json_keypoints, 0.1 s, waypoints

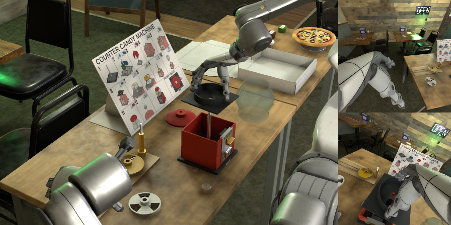R 548 -247 243, 2 22 -98, 100 -5 1, 99, tips 9 -6 134, 25 109 136, 7 110 135, -11 107 131. L 443 449 392, 8 -54 -84, -99 -14 0, 104, tips 9 10 133, 25 -112 135, 6 -113 135, -11 -113 131. Base. Camera -109 1046 1092, 45 -71 -54, -85 -53 0
{"right": {"points": [544.8, -273.9, 360.2, 488.0, -244.3, 242.5, 607.3, -250.6, 243.9], "thumb": [9.3, -6.2, 134.0], "index": [25.0, 108.9, 135.8], "middle": [6.7, 110.1, 135.4], "ring": [-11.1, 107.0, 131.3]}, "left": {"points": [433.7, 514.2, 492.7, 381.7, 440.9, 392.0, 504.2, 458.0, 392.2], "thumb": [8.8, 9.9, 133.1], "index": [24.9, -112.4, 134.9], "middle": [6.5, -112.6, 135.3], "ring": [-11.4, -113.3, 131.3]}, "base": [0.0, 0.0, 0.000]}

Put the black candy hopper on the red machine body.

{"right": {"points": [541.3, -263.1, 351.7, 490.0, -235.8, 234.5, 594.5, -236.2, 235.2], "thumb": [8.2, 27.3, 136.0], "index": [23.2, 91.5, 138.9], "middle": [6.6, 99.4, 136.5], "ring": [-11.2, 102.1, 131.9]}, "left": {"points": [434.2, 514.2, 492.8, 382.2, 440.9, 392.1, 504.7, 458.0, 392.3], "middle": [6.5, -112.5, 135.3]}, "base": [-0.2, 0.5, 0.000]}
